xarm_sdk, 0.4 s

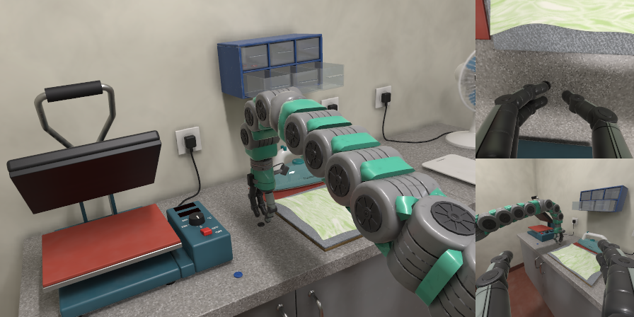R 314 -297 301, 77 64 -7, 64 -77 5, 126, tips 0 -75 146, 12 74 147, -12 74 147. L 815 71 46, 6 -2 -100, -98 18 -6, 20, tips 0 19 146, 12 -18 147, -12 -18 146. Camera 53 656 576, 78 -52 -35, -58 -81 -9
right.set_servo_cartesian([313.9, -297.0, 300.9, 143.2, -85.0, 76.7])
right.set_gripper_position(850)
right.move_thumb(0.0, -74.9, 145.6)
right.move_index(11.5, 73.6, 146.7)
right.move_middle(-11.5, 73.6, 146.7)
left.set_servo_cartesian([814.9, 71.5, 45.8, -176.5, -0.4, -100.4])
left.set_gripper_position(137)
left.move_thumb(0.0, 19.4, 145.6)
left.move_index(11.5, -18.0, 146.8)
left.move_middle(-11.5, -18.0, 146.3)

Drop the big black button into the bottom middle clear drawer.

right.set_servo_cartesian([314.1, -296.7, 300.9, 143.2, -85.0, 76.8])
left.set_servo_cartesian([814.6, 73.4, 38.5, -179.9, -0.1, -100.4])
left.move_thumb(0.0, 19.7, 145.6)
left.move_index(11.5, -18.0, 146.7)
left.move_middle(-11.5, -18.0, 146.2)
